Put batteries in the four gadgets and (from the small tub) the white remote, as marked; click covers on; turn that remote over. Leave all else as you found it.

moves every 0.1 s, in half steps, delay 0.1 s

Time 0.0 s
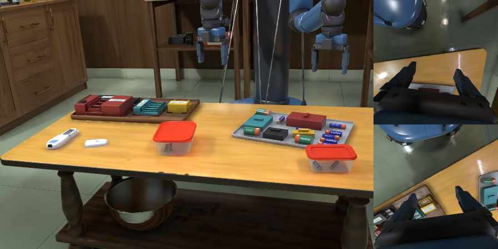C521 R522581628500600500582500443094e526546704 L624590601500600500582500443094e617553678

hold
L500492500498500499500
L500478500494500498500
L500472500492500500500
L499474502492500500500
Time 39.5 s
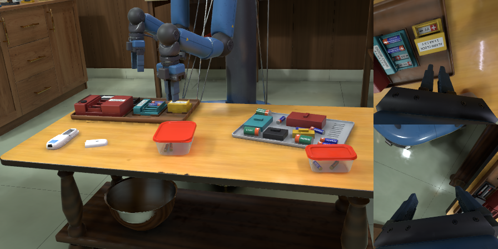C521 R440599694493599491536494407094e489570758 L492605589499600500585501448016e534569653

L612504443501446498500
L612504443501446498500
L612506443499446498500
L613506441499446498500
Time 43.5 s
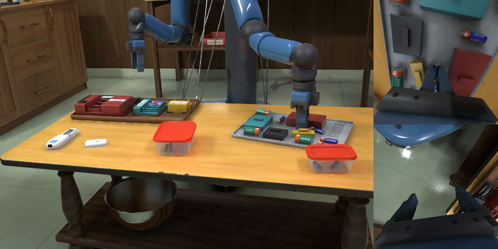C521 R440599694493599491536494407094e489570758 L585616541500600499551500586013e559554617

L461432523500526500500
L430456539500548500500
L403486555502568501500
L388502561502576501500
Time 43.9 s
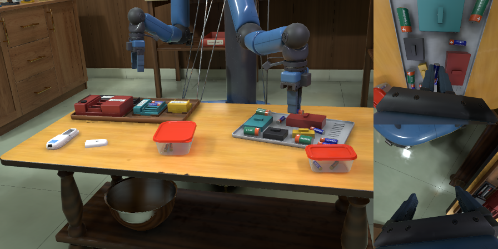C521 R440599694493599491536494407094e489570758 L574604548500600499573501569013e552560626

L386504563502578501500
L386504565502580501500
L386502565501580502500
L386502563501578502500
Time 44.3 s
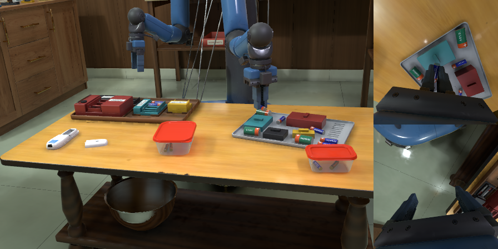C521 R440599694493599491536494407094e489570758 L546605563500600499600500509013e544566641

L386504563500578500500
L386504563500578500500
L388502563501578502500
L387502565501580502500
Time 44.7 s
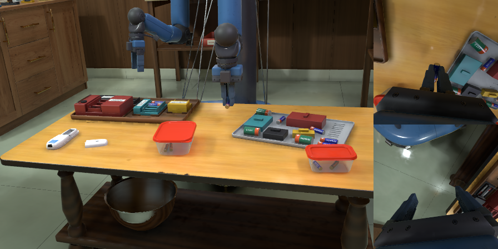C521 R440599694493599491536494407094e489570758 L521605577500600499588500453013e539569652

L386502565501580502500
L384500562500578500500
L386500563500578500500
L386502563501580502500
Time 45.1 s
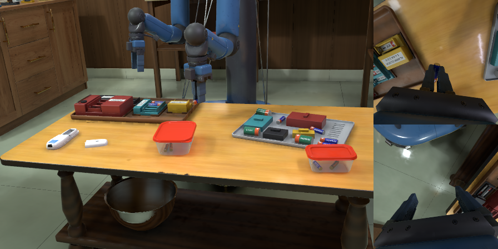C521 R440599694493599491536494407094e489570758 L497605591500600499547499412013e537569657

L386504563501580502500
L388510561502576501500
L393516560502574501500
L412516549502560501500
